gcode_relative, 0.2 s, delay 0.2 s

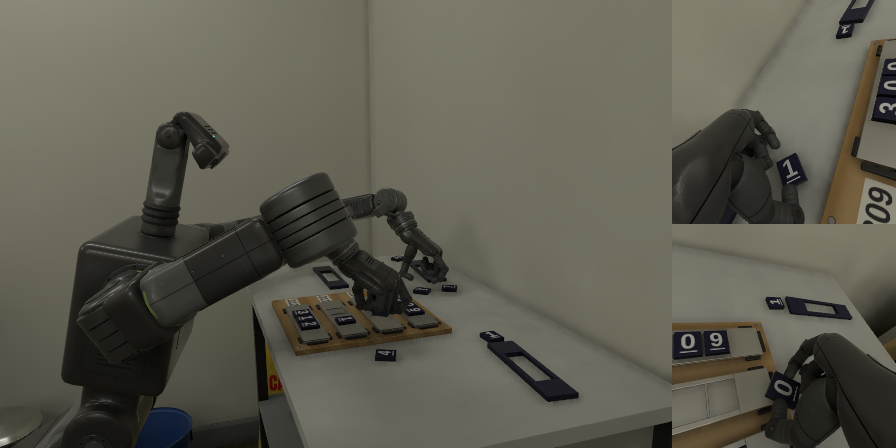R 493 -36 48, 9 19 -98, 88 -48 -1, 15, tips 17 26 107, 18 66 108, 7 45 62, -10 42 56, -22 42 51. L 634 220 22, -12 -17 -98, -83 56 0, 28, tips 16 -17 106, 16 -76 107, 6 -43 74, -10 -40 66, -22 -39 59. Base. Camera 330 -958 404, 8 98 -19, 100 -9 -3

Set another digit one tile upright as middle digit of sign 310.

T1 G91 G1 X2.6 Y21.7 Z-5.0 A-0.1 B-0.2 C-17.0 S0.0
T2 G91 G1 X0.4 Y-0.1 Z-0.1 A0.0 B0.0 C0.0 S27.2
